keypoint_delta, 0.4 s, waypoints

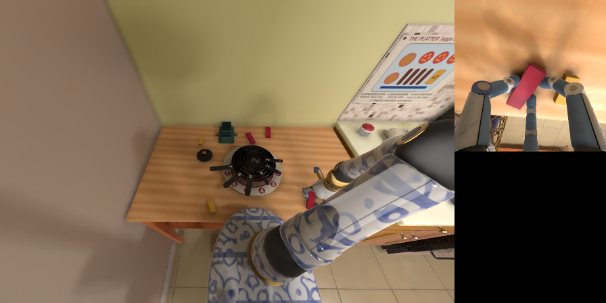R 403 693 266, 0 100 1, 91 1 -41, 34, tips 0 -28 146, 19 14 145, -19 14 145. Base. Head 0 52. Camera 707, 0 78 62, 100 0 0

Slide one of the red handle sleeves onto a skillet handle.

R500492500515500492488499504t500517494i487488494m513489494 B500500500
